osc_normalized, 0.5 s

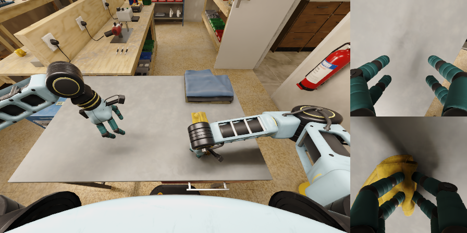R 317 -118 143, 21 -21 -96, -68 67 -29, 9, tips 19 -14 131, 19 12 132, -19 11 133, -19 -13 132. L 356 230 266, 0 -14 -99, -94 -34 5, 58, tips 19 37 131, 19 -37 131, -19 -37 131, -19 38 131. Base. Head 0 55. Camera 124 2 662, 57 0 -82, 0 -100 0

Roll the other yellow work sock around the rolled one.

[0.042, -0.033, 0.107, 0.125, 0.143, 0.058, 1.00, 0.000, 0.000, 0.000, 0.000, -0.036, 0.001, 0.000, 0.029, 0.002, 0.000, 0.000, 0.000, 0.001, -0.002, 0.000, 0.000, 0.000, 0.000, -0.04, 0.000, 0.000, 0.000, 0.000, 0.000, 0.000, 0.000, 0.000, 0.000, 0.000, 0.000, 0.000, 0.000, 0.000, 0.000, 0.000, 0.000]
